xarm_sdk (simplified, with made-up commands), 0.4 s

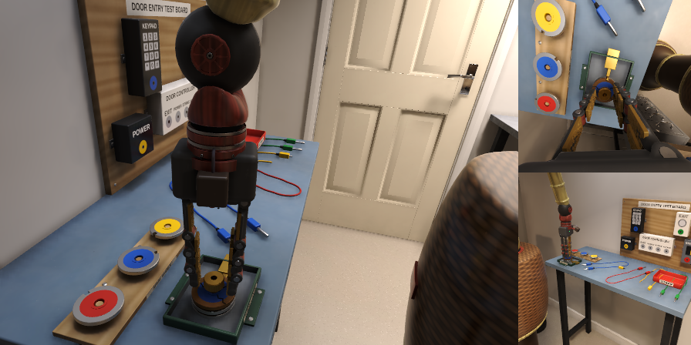R 458 158 60, 0 0 -100, -91 -42 0, 36. Camera 286 455 372, 33 -84 -43, -91 -40 7
arm.set_servo_cartesian([457.9, 157.6, 59.8, -179.8, 0.2, -65.0])
arm.set_gripper_position(231)

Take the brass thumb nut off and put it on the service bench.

arm.set_servo_cartesian([457.4, 157.9, 59.8, -179.8, 0.1, -116.7])
arm.set_gripper_position(0)
